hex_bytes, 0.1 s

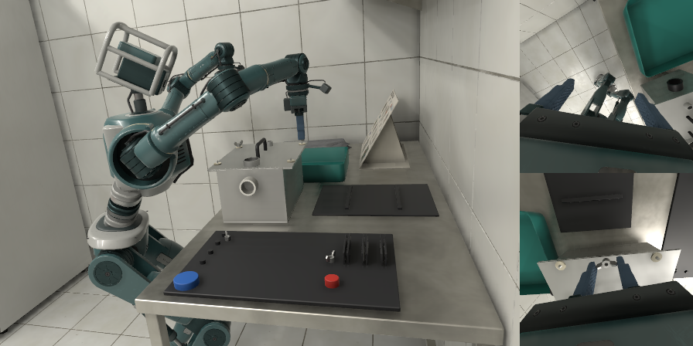R 104 234 1211, 0 100 -1, -11 -1 -99, 37. L -135 162 1633, 0 100 0, 60 0 -80, 110. Base. Camera 464, -3 27 96, 99 10 0

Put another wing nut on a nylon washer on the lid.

7CC6C480B8087FF79EFFF800800800800800800000800800800
